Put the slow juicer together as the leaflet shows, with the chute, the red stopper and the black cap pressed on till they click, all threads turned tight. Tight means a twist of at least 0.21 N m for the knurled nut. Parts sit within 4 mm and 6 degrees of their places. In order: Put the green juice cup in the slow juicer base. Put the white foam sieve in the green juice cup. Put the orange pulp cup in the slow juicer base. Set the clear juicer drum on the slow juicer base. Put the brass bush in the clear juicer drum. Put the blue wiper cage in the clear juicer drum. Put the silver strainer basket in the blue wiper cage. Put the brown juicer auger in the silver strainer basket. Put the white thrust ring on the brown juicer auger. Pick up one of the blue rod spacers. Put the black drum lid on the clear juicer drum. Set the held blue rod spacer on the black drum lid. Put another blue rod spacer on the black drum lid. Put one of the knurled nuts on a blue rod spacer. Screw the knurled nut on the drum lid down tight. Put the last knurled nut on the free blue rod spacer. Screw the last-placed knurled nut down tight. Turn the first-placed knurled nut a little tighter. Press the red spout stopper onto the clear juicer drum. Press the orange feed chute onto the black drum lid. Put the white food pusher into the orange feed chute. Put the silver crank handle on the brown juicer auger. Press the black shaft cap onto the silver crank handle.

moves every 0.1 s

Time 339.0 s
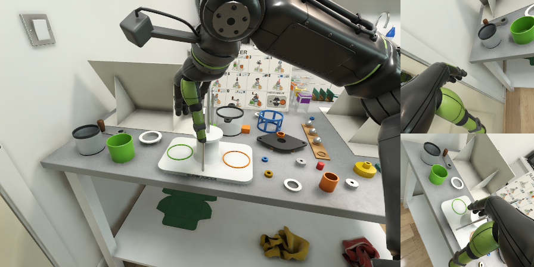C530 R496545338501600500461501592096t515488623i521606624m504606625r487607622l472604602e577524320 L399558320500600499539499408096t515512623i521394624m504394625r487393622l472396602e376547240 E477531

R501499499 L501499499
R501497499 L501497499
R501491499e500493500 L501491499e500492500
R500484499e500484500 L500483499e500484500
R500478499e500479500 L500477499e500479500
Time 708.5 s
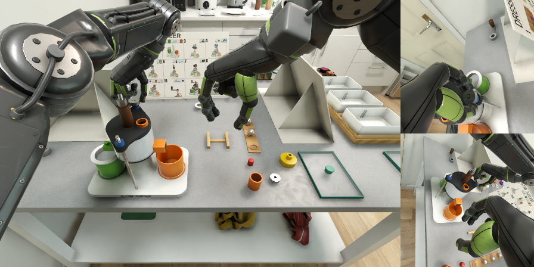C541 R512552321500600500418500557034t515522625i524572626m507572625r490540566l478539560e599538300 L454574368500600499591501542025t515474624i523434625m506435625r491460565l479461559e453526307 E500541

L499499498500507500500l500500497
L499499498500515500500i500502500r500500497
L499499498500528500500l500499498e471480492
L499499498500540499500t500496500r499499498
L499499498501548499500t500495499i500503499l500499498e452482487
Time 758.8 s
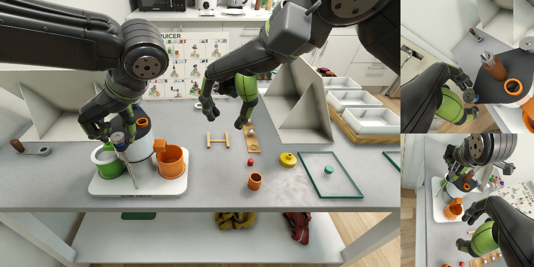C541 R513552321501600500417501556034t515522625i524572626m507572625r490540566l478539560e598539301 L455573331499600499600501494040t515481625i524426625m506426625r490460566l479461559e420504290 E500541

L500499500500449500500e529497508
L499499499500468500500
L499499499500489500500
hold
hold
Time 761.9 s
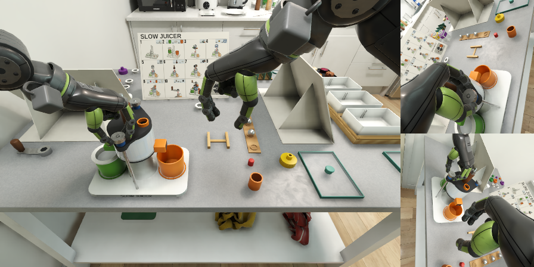C541 R513552321501600500417501556034t515522625i524572626m507572625r490540566l478539560e599539300 L455574331499600499429499430023t515472624i524434626m506435625r490459558l478459552e379531268 E500541

L500499499500546500500e504532523
L500499499500550500500
L501499499500554500500
L501499499500556500500
L501499499501546500500
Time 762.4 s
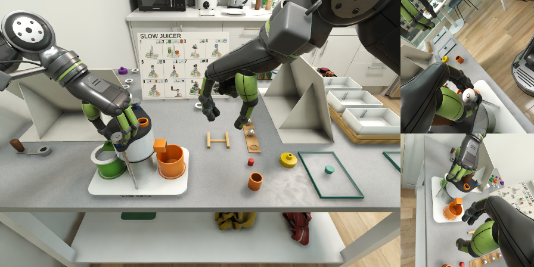C541 R513552321501600500417501556034t515522625i524572626m507572625r490540566l478539560e599539300 L455574331500600499403500525022t515472624i524434626m506435625r490459558l478459552e386541283 E500541

L501499499501524500500
L500499498500507500500
Lt498492498r500499499
hold
Lt500496499i500503499m500502499
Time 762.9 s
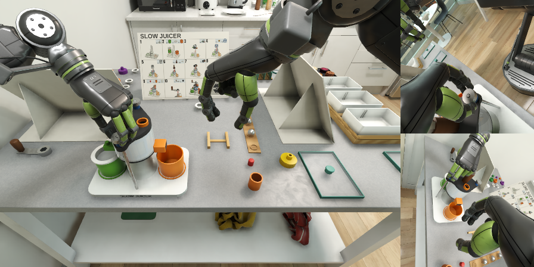C541 R513552321501600500417501556034t515522625i524572626m507572625r490540566l478539560e599539300 L455574331500600499407500538022t514472624i524434626m506435625r490458557l478459552e389542287 E500541

L501498499t501500500i500501500m500501500r500501500
L501498499500498501500t501502500i500498500m500498500
L500499499500496501500t501504500i500495500m500496500
L500499499501491500500t501507500i500491500m500491500r500500502l500501501
L501499499501485500500t500506500i500493500m500493500r500502503l500502503
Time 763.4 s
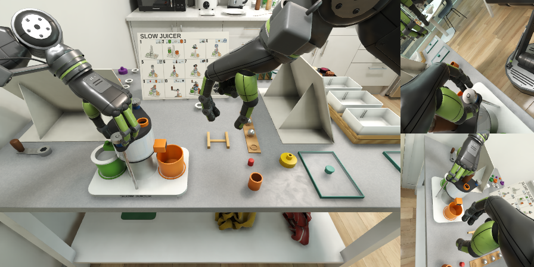C541 R513552321501600500417501556034t515522625i524572626m507572625r490540566l478539560e599539300 L455574331499600500404499528035t515478624i524427626m506428625r490459559l478459553e388542286 E500541

L501499498500474500500i500497500r500501506l501502503
L500499498500459500500l501501505e480496473
L500499498500450500500
L501498498501450500500r500500502
L501498498501452500500r500500502l500500502
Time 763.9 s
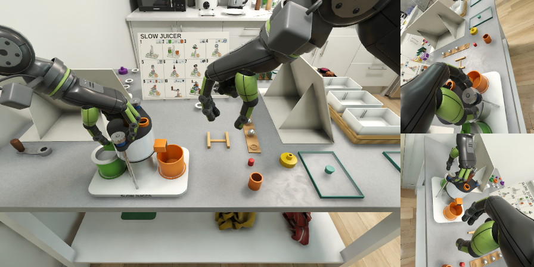C541 R513552321501600500417501556034t515522625i524572626m507572625r490540566l478539560e599539301 L455574331498600500413498451040t515481624i524426626m506426625r490460565l479461558e380540273 E500541

L502498499500453499500e494489486
L502499499500453499500
L502499499500453500500
L501499499500452500500
L501499499500450500500e521475520
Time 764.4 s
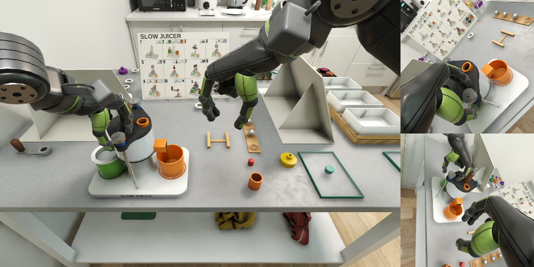C541 R513552322501600500417501556034t515522625i524572626m507572625r490540566l478539560e599539301 L455574331500600499483499401040t515481624i524426626m506426625r490460566l479461560e381533272 E500541

L501499499500447501500
L502498500500445501500
L502499500500444501500e545473533
L501499499499444501500e549468526
L501499499499444501500e553459516
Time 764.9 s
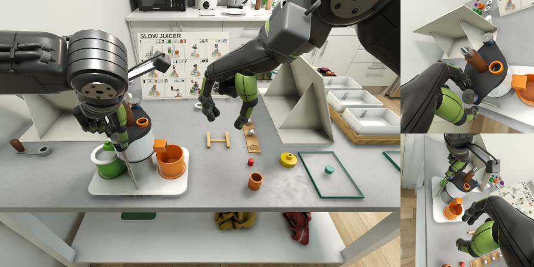C541 R513552321501600500417501556034t515522625i524572626m507572625r490540566l478539560e598539300 L455574331500600499568499427040t515481624i524426626m506426625r490460566l479461560e400517287 E500541

L501498499499444501500e556458508
L500498499500444501500e552469506
L500498499500444501500e546480506
L500498499500444500500e536492509
L500499499500455500500
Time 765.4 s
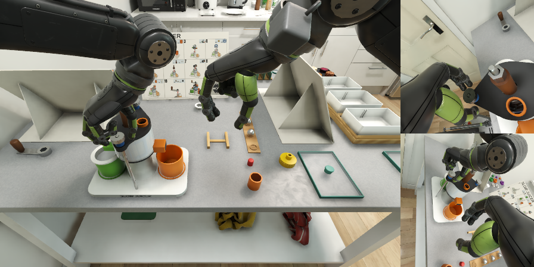C541 R513552321501600500417501556034t515522625i524572626m507572625r490540566l478539560e598539300 L455573331499600499595501532040t515481624i524426626m506426625r490460566l479461560e425503291 E500541

L499500499500477500500
hold
hold
hold
Lt500495500i500506500m500505500
